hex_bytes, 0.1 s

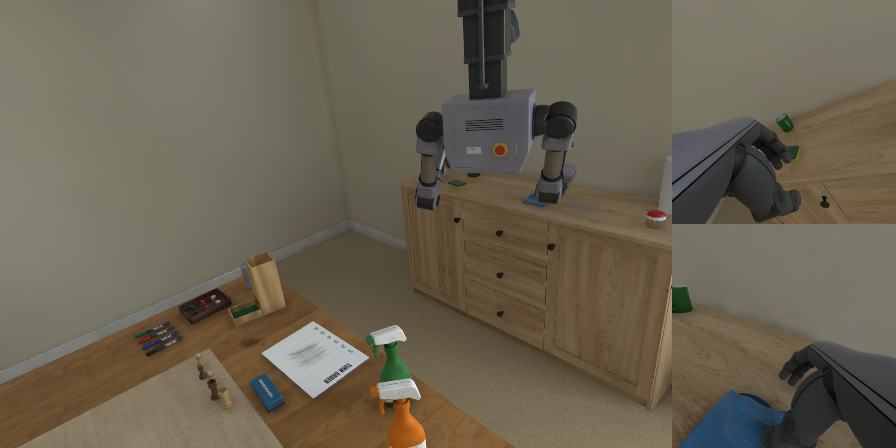R 938 859 2021, -33 87 36, 68 -5 74, 62, tips 15 8 124, 24 85 125, 5 86 125, -11 40 66, -27 38 59. L 482 651 2104, 18 98 13, -47 20 -86, 35, tips 15 -22 124, 23 -72 125, 5 -72 125, -11 -40 66, -27 -38 59. Base. Camera 1737, -6 39 92, 99 16 0

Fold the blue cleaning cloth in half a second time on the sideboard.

7F77EB8048067FF8256678038248007FE7D48008007CF800800800800800800800800800800800800800A17800800800800800800800800800800800800800800800800800800
